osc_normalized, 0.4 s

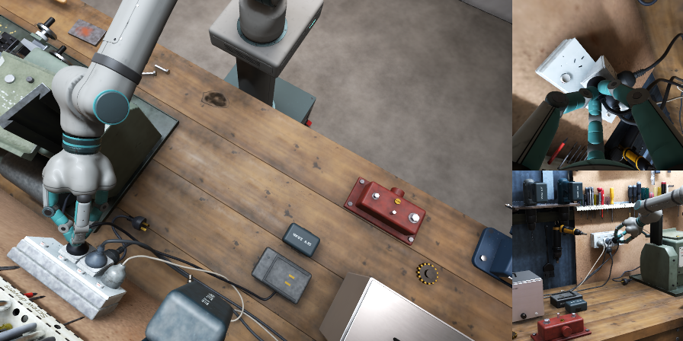R 76 -805 278, 24 -81 -54, 89 41 -21, 5, tips 0 -9 179, 17 1 181, -11 1 178. Camera 394 -645 867, -14 23 -96, 85 53 0

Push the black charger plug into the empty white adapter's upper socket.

[-0.014, 0.052, 0.044, 0.000, 0.000, 0.000, 1.00, 0.000, -0.029, 0.007, -0.037, 0.114, 0.010, 0.000, 0.000, 0.000]
